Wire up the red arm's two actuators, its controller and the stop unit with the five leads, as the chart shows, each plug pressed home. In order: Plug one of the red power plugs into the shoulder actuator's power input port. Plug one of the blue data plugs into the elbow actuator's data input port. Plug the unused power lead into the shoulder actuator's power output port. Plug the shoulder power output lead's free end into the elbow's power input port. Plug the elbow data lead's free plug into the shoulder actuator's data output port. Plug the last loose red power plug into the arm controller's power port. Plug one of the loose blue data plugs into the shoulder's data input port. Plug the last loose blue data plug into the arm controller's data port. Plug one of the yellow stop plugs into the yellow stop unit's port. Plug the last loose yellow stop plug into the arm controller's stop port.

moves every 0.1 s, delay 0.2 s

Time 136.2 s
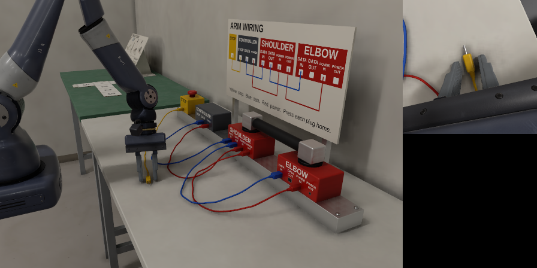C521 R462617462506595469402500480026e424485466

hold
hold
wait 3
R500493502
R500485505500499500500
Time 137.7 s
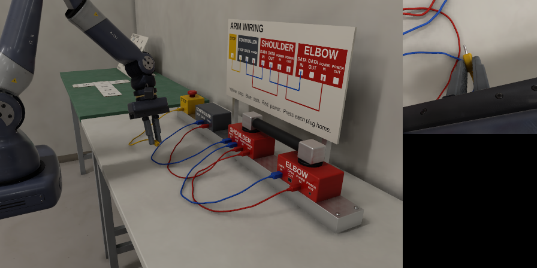C521 R467597493522595477429500430012e409478471

R510498557501466500500
R510499557501465500500
R510500557501465500500
R510500558500466500500
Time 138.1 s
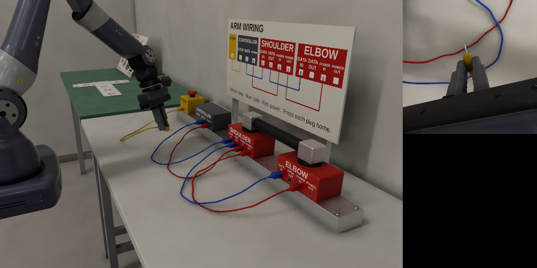C521 R471596515529595490467500406012e409481479

R511501557500468500500
R511503557501470500500
R513505556501472500500
R514507551501477500500
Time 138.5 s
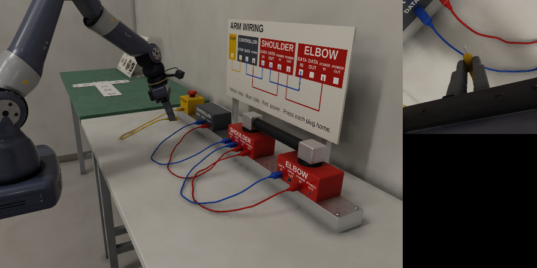C521 R475597541531595504516499401012e413487489

R516512539501483500500
R516516524501490500500
R514514512501495500500
R509509504
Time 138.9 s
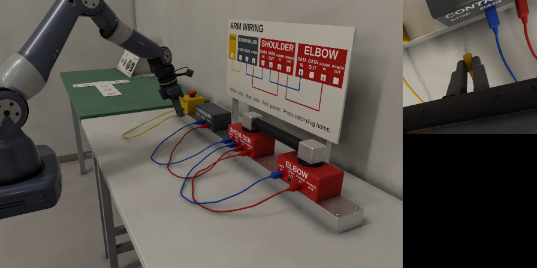C521 R483603559528595513542500409012e420498498

R504505500
hold
hold
hold
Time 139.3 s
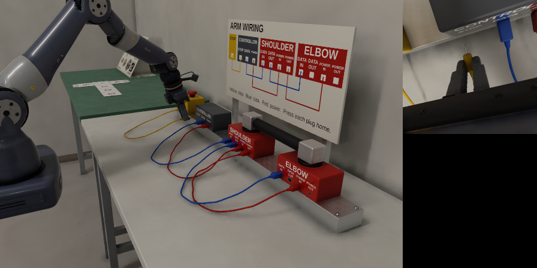C521 R484605560528595514543500410012e422501500

hold
hold
R499498498
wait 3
R503500495
R507500492
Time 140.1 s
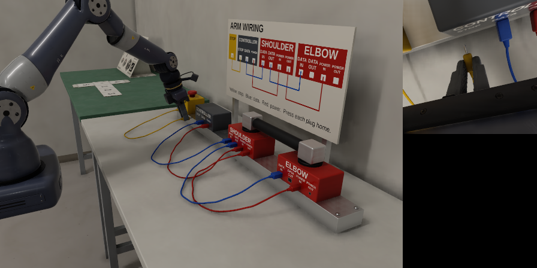C521 R484604560528595514543500410012e422500499

R508500493
R508500496
R506499498
R505499500
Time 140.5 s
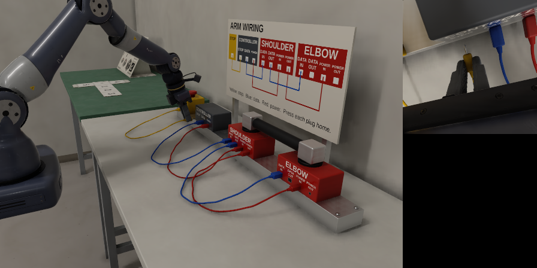C521 R488605558528595514543500410012e423501498

R504499501
R504499502
R505498502500500500500
R506499502
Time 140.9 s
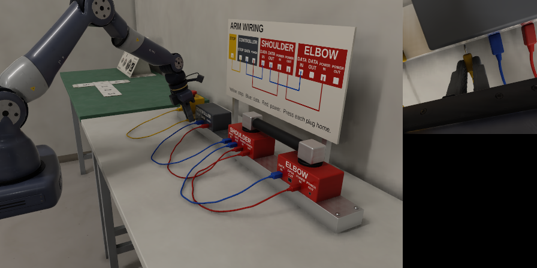C521 R490605559528595513543500410012e425503499

R507499502
R508499502
R509499502
R510499503
